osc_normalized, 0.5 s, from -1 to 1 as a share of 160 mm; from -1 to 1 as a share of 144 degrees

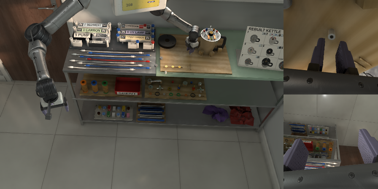R 490 -539 365, 0 0 -100, 0 -100 0, 94. L -33 439 63, 0 0 -100, 98 22 0, 24. Base. Camera 1278 -337 1456, -57 17 -80, 26 97 2

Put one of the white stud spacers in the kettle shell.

[0.000, 0.000, 0.000, 0.000, 0.000, 0.000, -1.00, -0.003, 0.004, -0.102, 0.000, 0.000, 0.000, 0.50, 0.000, 0.000, 0.000]
